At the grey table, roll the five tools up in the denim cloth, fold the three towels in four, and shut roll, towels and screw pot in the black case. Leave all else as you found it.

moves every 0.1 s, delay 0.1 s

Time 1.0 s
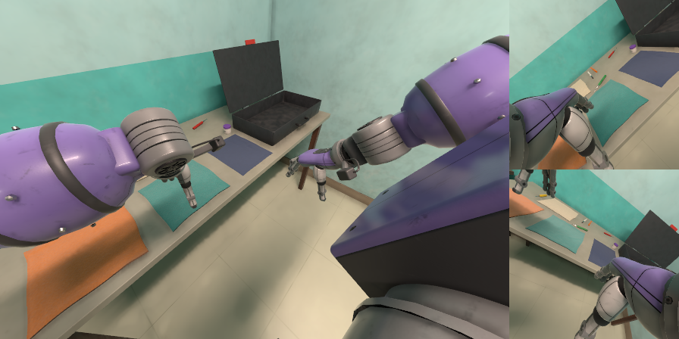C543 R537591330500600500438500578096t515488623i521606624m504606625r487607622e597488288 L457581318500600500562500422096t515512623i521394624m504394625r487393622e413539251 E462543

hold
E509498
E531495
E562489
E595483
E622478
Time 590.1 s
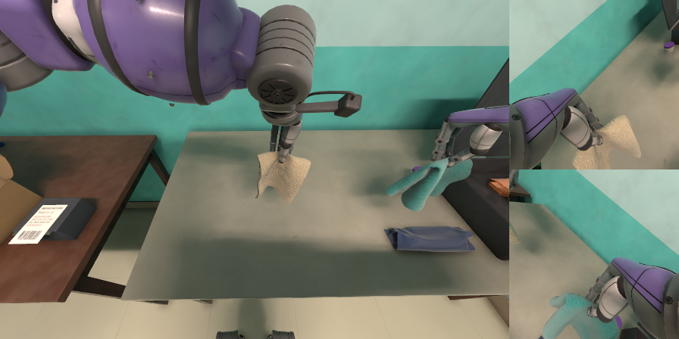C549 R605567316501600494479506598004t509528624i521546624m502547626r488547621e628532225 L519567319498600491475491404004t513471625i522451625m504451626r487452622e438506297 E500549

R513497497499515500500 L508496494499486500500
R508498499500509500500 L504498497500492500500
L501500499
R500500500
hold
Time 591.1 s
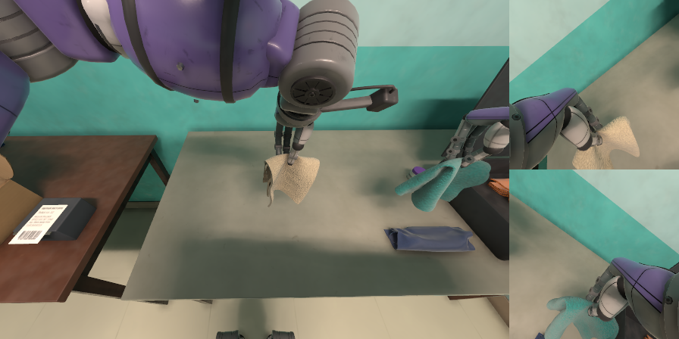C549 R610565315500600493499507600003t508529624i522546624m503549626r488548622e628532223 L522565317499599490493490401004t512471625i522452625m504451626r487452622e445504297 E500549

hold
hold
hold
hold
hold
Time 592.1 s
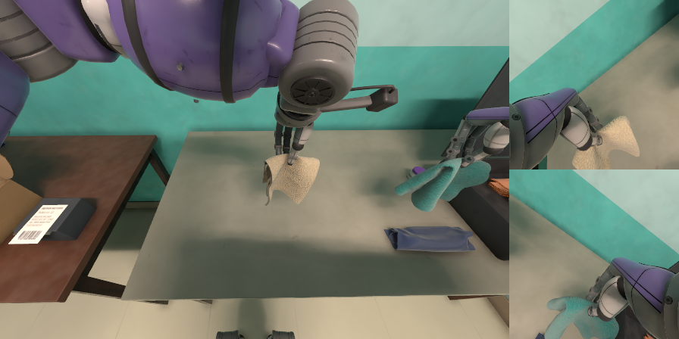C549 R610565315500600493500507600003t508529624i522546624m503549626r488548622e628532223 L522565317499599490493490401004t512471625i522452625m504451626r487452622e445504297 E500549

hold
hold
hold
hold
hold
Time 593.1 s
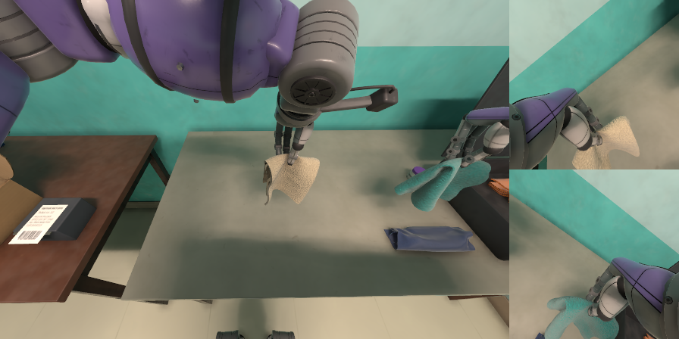C549 R610565315500600493500507600003t508529624i522546624m503549626r488548622e628532223 L522565317499599490493490401004t512471625i522452625m504451626r487452622e445504297 E500549

B500499500
B500497500
R500500500 B499495500
B499493500
B499491500
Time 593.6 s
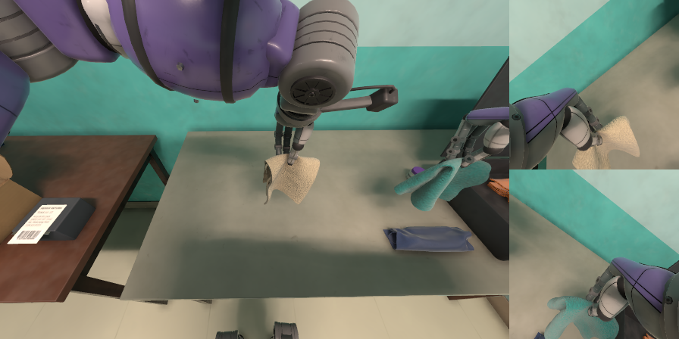C549 R610565315500600493500507600003t508529624i522546624m503549626r488548622e628532223 L522565317499599490493490401004t512471625i522452625m504451626r487452622e445504297 E500549

B499489500
B498487500
B498485500
B498483500
B498481500
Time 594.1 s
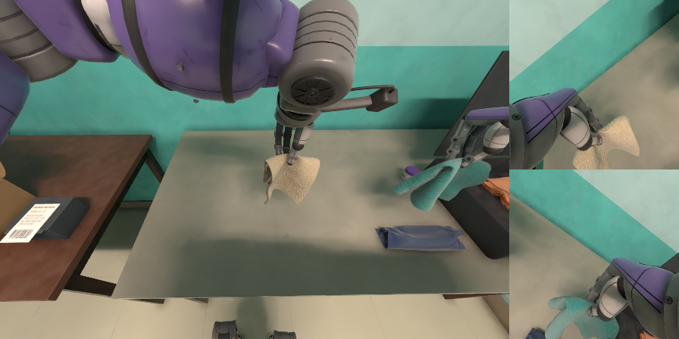C549 R610565315500600493500507600003t508529624i522546624m503549626r488548622e628532223 L522565317499599490493490401004t512471625i522452625m504451626r487452622e445504297 E500549

B497479500
B497477500
B497475500
B497473500
B496472500
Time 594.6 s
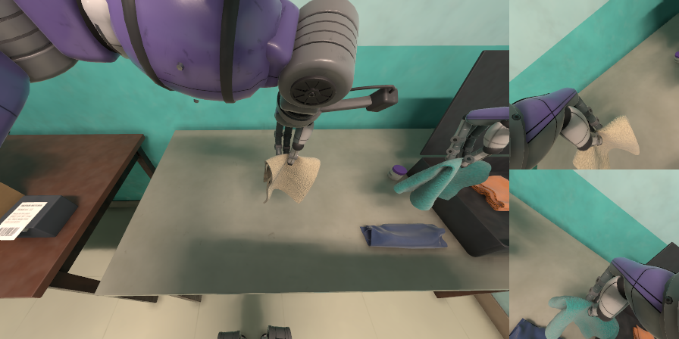C549 R610565315500600493500507600003t508529624i522546624m503549626r488548622e628532223 L522565317499599490493490401004t512471625i522452625m504451626r487452622e445504297 E500549

B496471500
B496470500
B496467500
B496467499
B496466499
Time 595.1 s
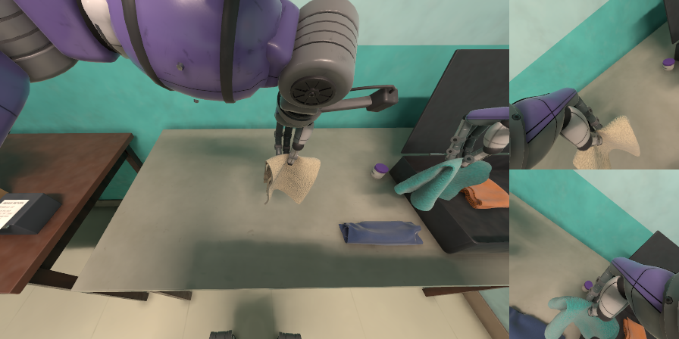C549 R610565315500600493500507600003t508529624i522546624m503549626r488548622e628532223 L522565317499599490493490401004t512471625i522452625m504451626r487452622e445504297 E500549

B496465500
B495464500
B495462500
B495461500
B495461500
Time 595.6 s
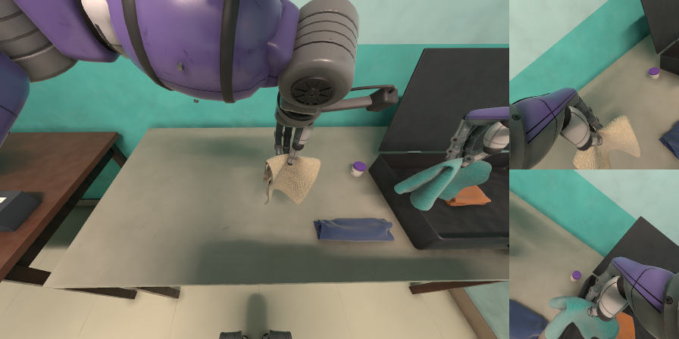C549 R610565315500600493500507600003t508529624i522546624m503549626r488548622e628532223 L522565317499599490493490401004t512471625i522452625m504451626r487452622e445504297 E500549

B495460500
B495460500
B495460500
B495460500
B495460500
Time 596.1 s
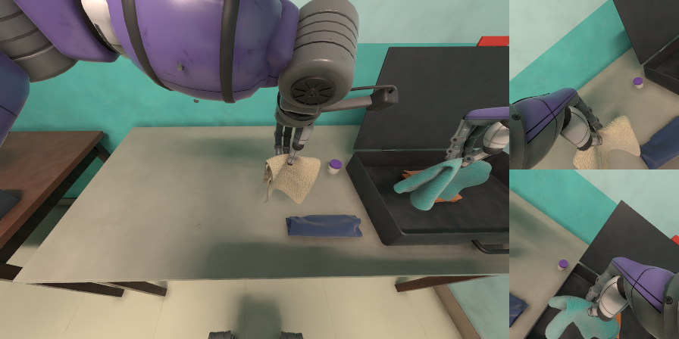C549 R610565315500600493500507600003t508529624i522546624m503549626r488548622e628532223 L522565317499599490493490401004t512471625i522452625m504451626r487452622e445504297 E500549

B495459500
B495459500
B495459500
B495460500
B495461500
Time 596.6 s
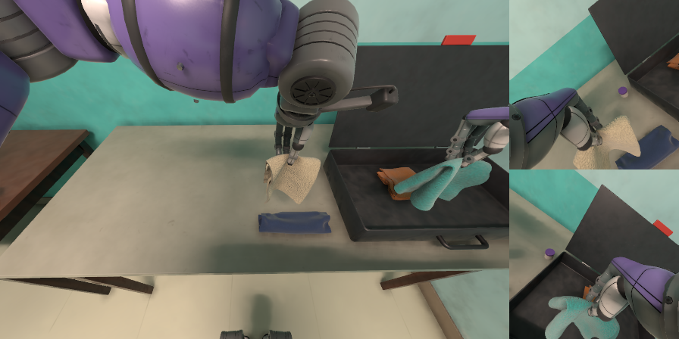C549 R610566315500600493500507600003t508529624i522546624m503549626r488548622e627532223 L522565317499599490493490401004t512471625i522452625m504451626r487452622e445504297 E500549

B495462499
B495462499
B495463500
B496464500
B496465500
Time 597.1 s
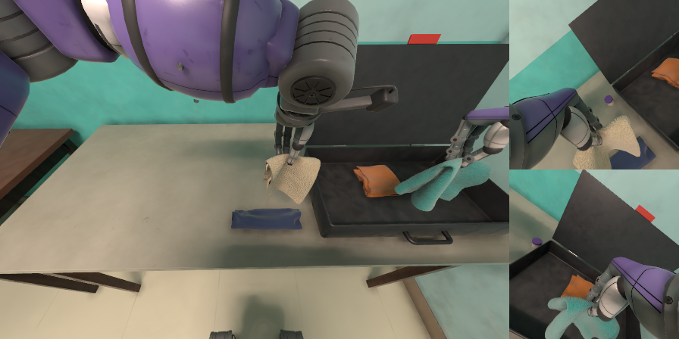C549 R610566315500600493500507600003t508529624i522546624m503549626r488548622e627532223 L522565317499599490493490401004t512471625i522452625m504451626r487452622e445504297 E500549

B496466500
B496467500
B496468500
B496470500
B496471500
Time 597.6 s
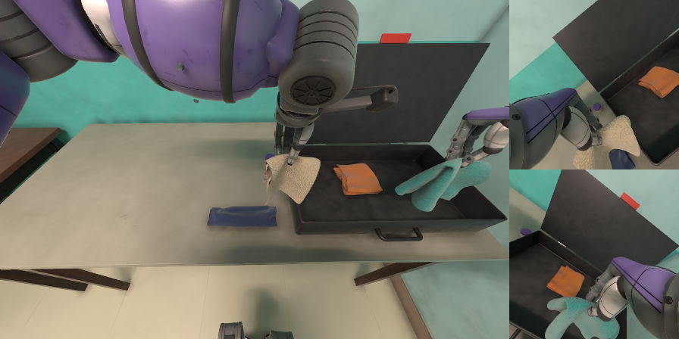C549 R610565315500600493500507600003t508529624i522546624m503549626r488548622e628532223 L522565317499599490493490401004t512471625i522452625m504451626r487452622e445504297 E500549

B496473500
B497474500
B497476500
B497478500
B497480500
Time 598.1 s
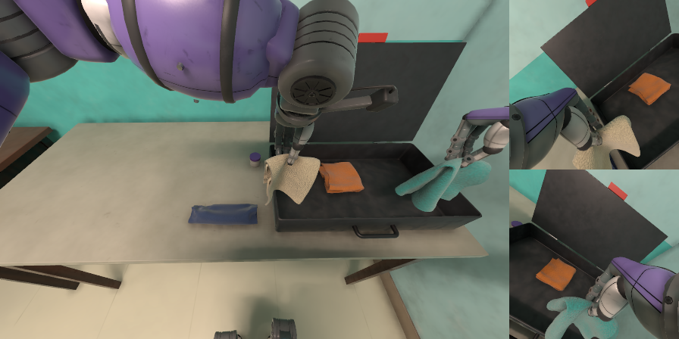C549 R610565315500600493500507600003t508529624i522546624m503549626r488548622e628532223 L522565317499599490493490401004t512471625i522452625m504451626r487452622e445504297 E500549

B498482500
B498484500
B498485500
B498487500
B499489500
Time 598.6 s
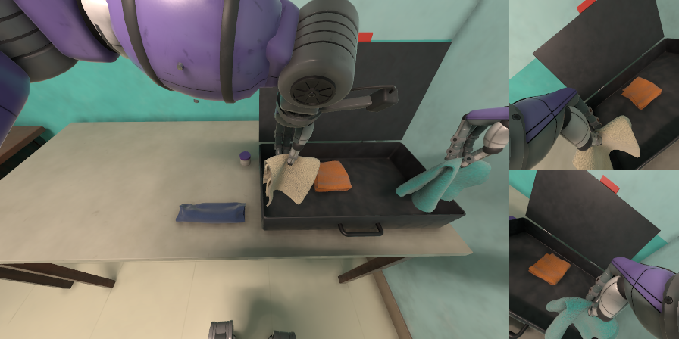C549 R610565315500600493500507600003t508529624i522546624m503549626r488548622e628532223 L522565317499599490493490401004t512471625i522452625m504451626r487452622e445504297 E500549

B499492500
B499494500
B500496500
hold
hold
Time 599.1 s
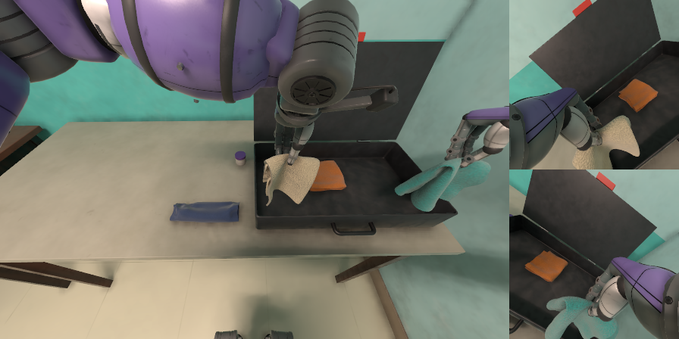C549 R610565315500600493500507600003t508529624i522546624m503549626r488548622e628532223 L522565317499599490493490401004t512471625i522452625m504451626r487452622e445504297 E500549

hold
hold
hold
hold
hold
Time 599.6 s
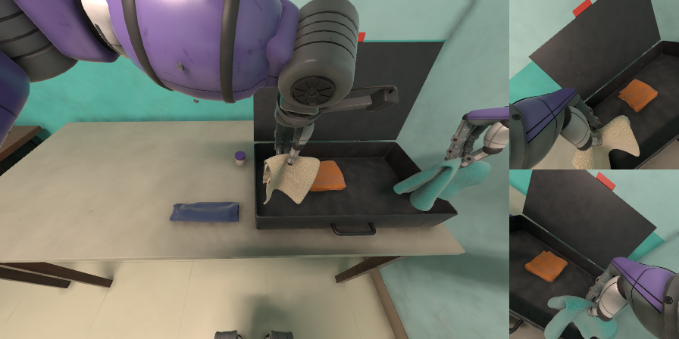C549 R610565315500600493500507600003t508529624i522546624m503549626r488548622e628532223 L522565317499599490493490401004t512471625i522452625m504451626r487452622e445504297 E500549

hold
hold
hold
hold
hold
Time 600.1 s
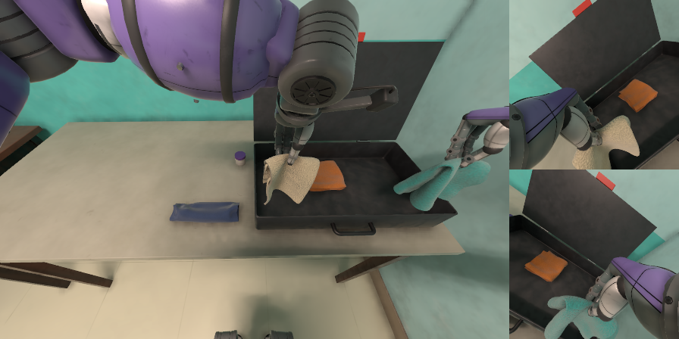C549 R610565315500600493500507600003t508529624i522546624m503549626r488548622e628532223 L522565317499599490493490401004t512471625i522452625m504451626r487452622e445504297 E500549

hold
hold
hold
hold
hold
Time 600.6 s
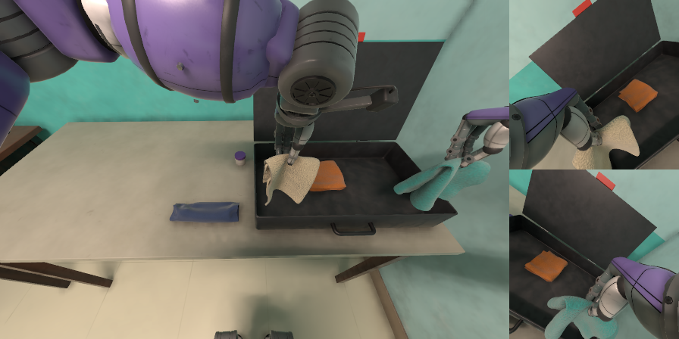C549 R610565315500600493500507600003t508529624i522546624m503549626r488548622e628532223 L522565317499599490493490401004t512471625i522452625m504451626r487452622e445504297 E500549

hold
hold
hold
hold
hold
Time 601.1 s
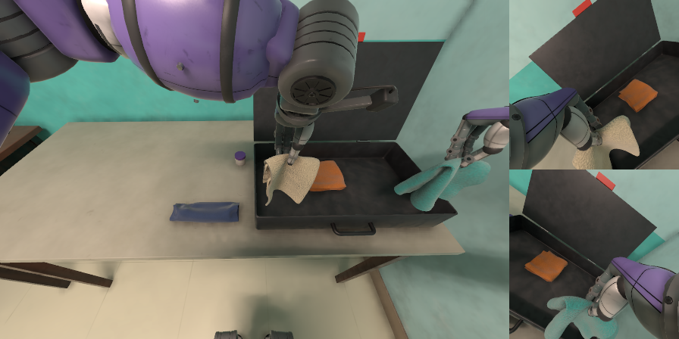C549 R610565315500600493500507600003t508529624i522546624m503549626r488548622e628532223 L522565317499599490493490401004t512471625i522452625m504451626r487452622e445504297 E500549

hold
hold
hold
hold
hold
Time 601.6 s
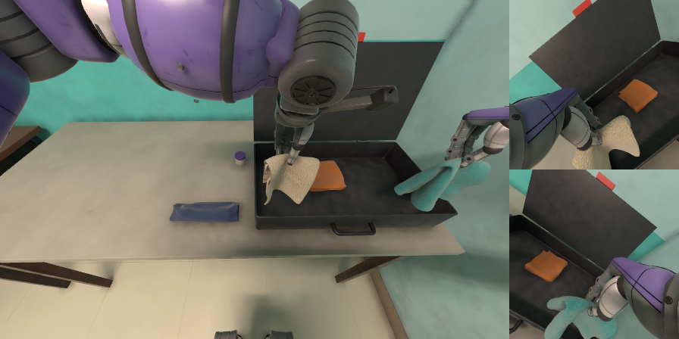C549 R610565315500600493500507600003t508529624i522546624m503549626r488548622e628532223 L522565317499599490493490401004t512471625i522452625m504451626r487452622e445504297 E500549

hold
hold
R499512508 L502512505501499500500
R499525516 L504525510502498500500
R499530516 L505530511502497500500
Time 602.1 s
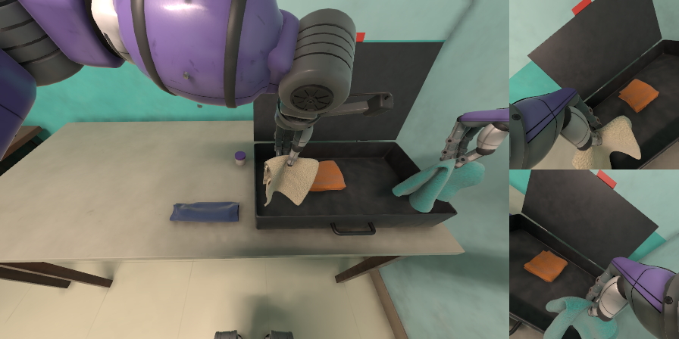C549 R610569317500600493500507600003t508529624i522546624m503549626r488548622e628532224 L522569318499600491494491401004t512471625i522452625m504451626r487452622e445505298 E500549

R499529510 L503529507502497500500
R499527503 L501528501
R500528498 L500528498e504512503
R500528496 L500528497
R500527496 L500526496
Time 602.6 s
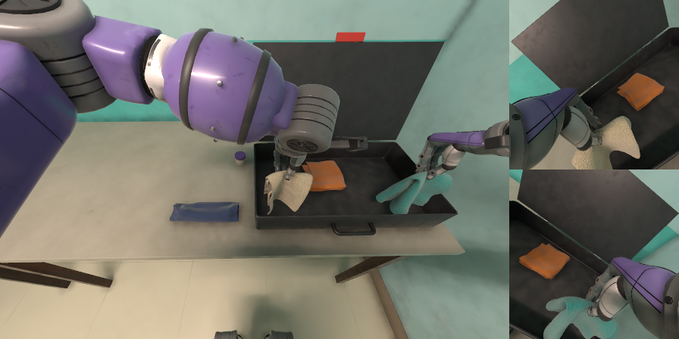C549 R610585320500600493500507600003t508529624i522546624m503549626r488548622e628532227 L523585320499600493497493400004t512471625i522452625m504451626r487451622e449514300 E500549

R500523498 L500523497
R500519500 L500520500
R500515507499499500500 L500515507
R500513515 L499512515499499500500
R500510523498500500500 L500510524498500500500e500506501
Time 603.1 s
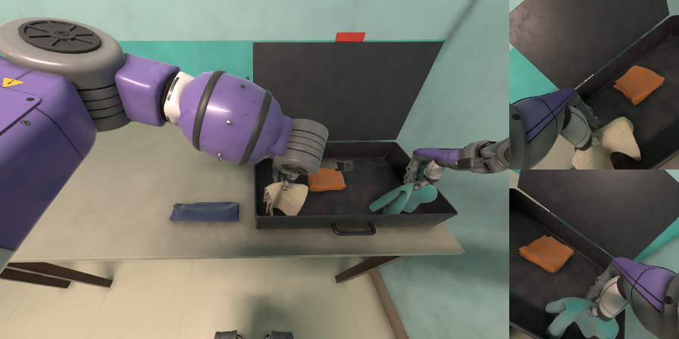C549 R610596322500600492499508600003t508529624i522546624m503549626r488548622e628532229 L523596321499600493497493400004t512471625i522452625m504451626r487451623e451521302 E500549

R500508528e495491533 L500509528498500500500e501506501
R499509529499501500500 L500509529e501506500
R500509528 L499510527499500499500e502507500
R500514524499500500500 L499513524
R500514523 L500514523
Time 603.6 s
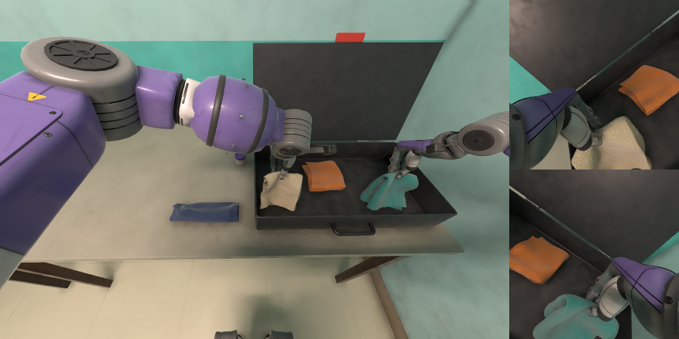C549 R609602336500599490500510599003t508529624i522546624m503549626r488548622e625527246 L523602336500599489497489401004t512471625i522452625m504451626r487451622e452525302 E500549

R500514522 L501515523500500500500
R500516522500500500500 L500516522
R500516522 L500516521500499500500
R500515521499500499500 L500515520
R500514518 L500514518500500500500
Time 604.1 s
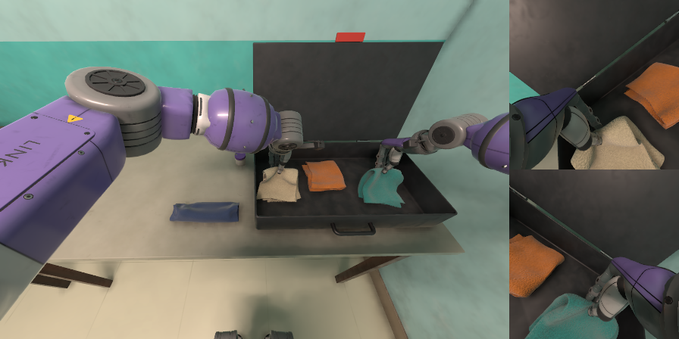C549 R609610348499599488499512599003t508529624i522546624m503549626r488548622e619529260 L523610347499599488497488401004t512471625i522452625m504451626r487451622e456533302 E500549

R500514517 L500513518
R501512516 L500512516
R500512515 L500512515
R500511514 L500511514
R500511513 L500511513
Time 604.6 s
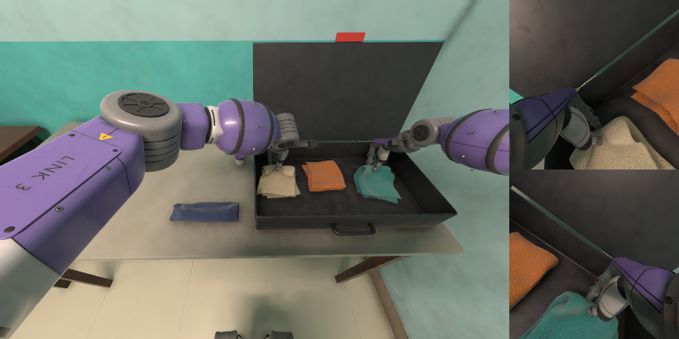C549 R609617357500599487499513599003t508529624i522546624m503549626r488548622e612534271 L523617356499599488497488401004t512471625i522452625m504451626r487451623e461539301 E500549

R500510512 L500510512e508514497
R500509510 L500509510e507516497
R500505506 L499506506e504511498
hold
R500500501 L500500500
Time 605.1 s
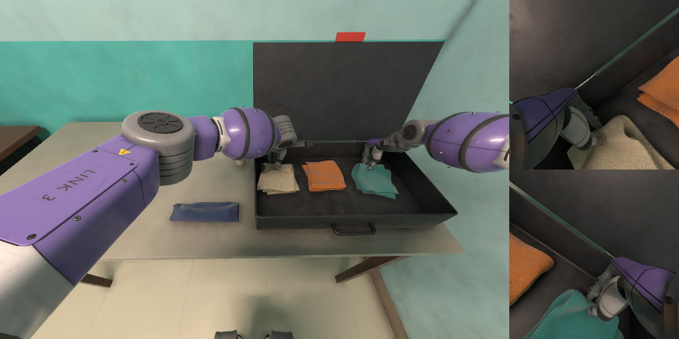C549 R609621362500599488500512599003t508529624i522546624m503549626r488548622e607539276 L523621361499599488497488401004t512471625i522452625m504451626r487451623e465546300 E500549

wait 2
Rt510534487i497484492r500499500 Lt506465487
R501500500t509526492i498493496m502496496r499504501 Lt505474492i498509496m500504497r500496500
Rt507509498i500509501m501510499r499513501 Lt504491497i499491501m500491499r500487500
Rt507498500i500521501m500517499r500517500 Lt503503499i500483500m500486499r500484500
Rt507495500i500518501m501513499 Lt503506499i499483500m501487499r501485499
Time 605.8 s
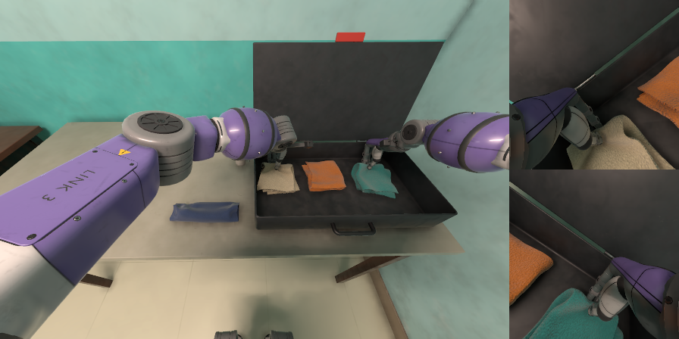C549 R609621362500599488500512599006t509530624i520550625m504552626r487553623e607539277 L523621361499599488497488401007t513469625i522448626m503447626r487446623e464546300 E500549

Rt505492500i500516499m501513499r501508499 Lt502508500i498485498m501487499
Rt501496500i500507499m501506500r500505499 Lt500504500i499493499m500493499
Ri500501500m500502501 Li500499500m500496500
Rr500502500 Lt499499501
Lt500495500i500499500m500499501r500503500
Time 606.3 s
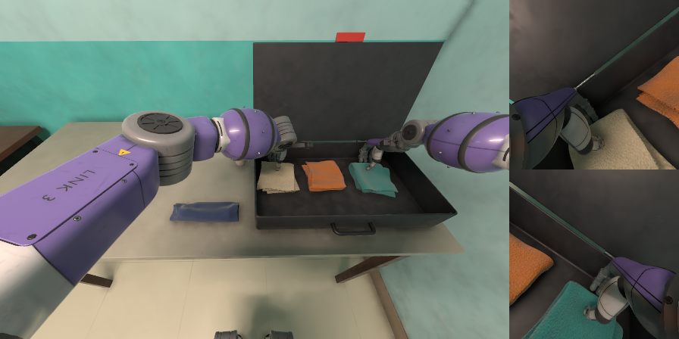C549 R609621362500599488500512599030t516525624i521570625m504569625r487568621e607539277 L523621361499599488497488401029t515476624i521430625m504433624r488431622e464546300 E500549

Lt501490498i500501499m500501500r500504500
Lt501491498i500502499m500502500r500504500
Lt500496499i500501500
L500500501499500500500t500501500m500499500
Lt499502501r500501500
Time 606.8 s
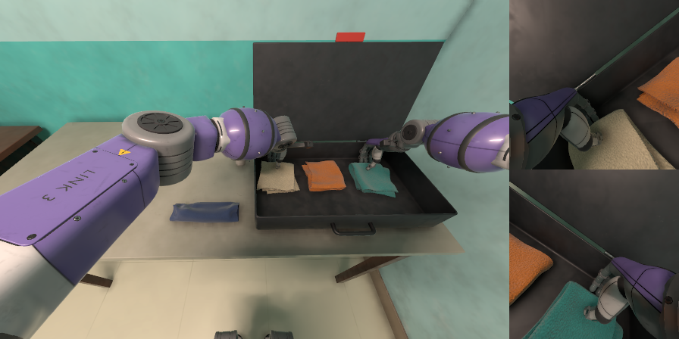C549 R609621362500599488500512599029t515525624i521568625m504568626r487569622e606539277 L523621361499599489497489401018t516467623i521432624m504436625r488435622e464546300 E500549

L500500500t500502501i500499500
Lt500502501
R500499500 L500499500m500499501r500501500
R500493500501500500500 L500493500501500500500
R500487500 L500487500t500501500e492499501
R500483500502500500500 L500483500502500500500t500505500i500501500m500496500r500494500
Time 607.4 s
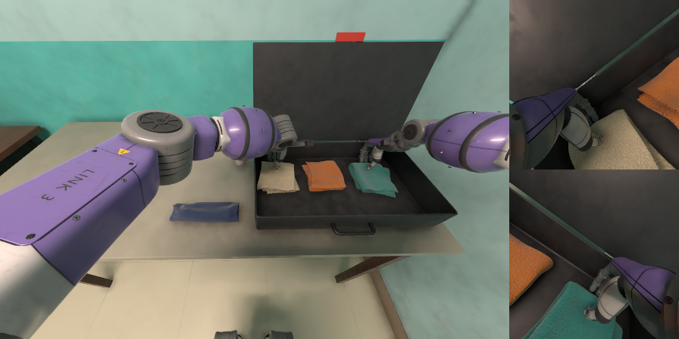C549 R609620362500599488500512599029t515525624i521568625m504568626r487569622e607538276 L523620361499599489497489401022t515470624i521430625m504435625r488437622e464545300 E500549

R500482499502500500500 L500482500502500500500i500501501
R499479499502500501500e506485495 L500479499502501500500
R498478498502500501500e507486493 L499478499
R494476496e508486490 L497477496501500499500i500501500
R489477492501500501500 L496476493502500499500
